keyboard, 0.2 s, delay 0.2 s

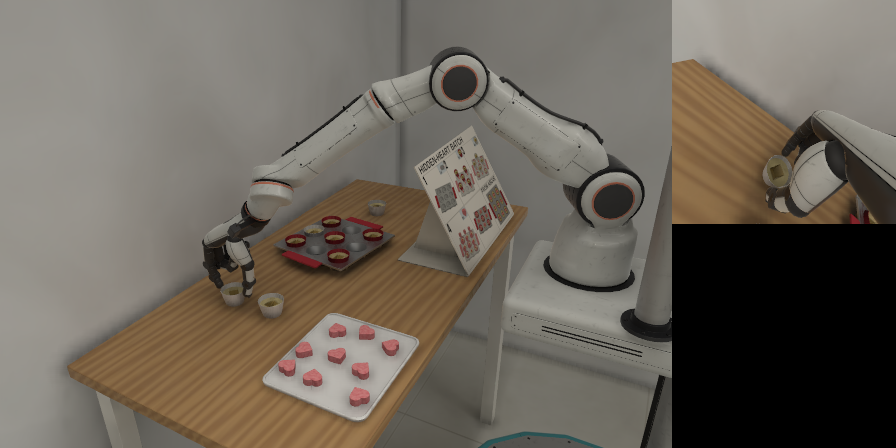R -267 642 1079, 1 100 0, -86 1 52, 40, tips 21 23 177, 21 107 178, 9 61 105, -14 57 94, -31 56 85. Base. Camera 1558, -2 42 91, 100 4 0

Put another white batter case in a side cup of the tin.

> x22 thumb 0 3 0 index 0 -4 0
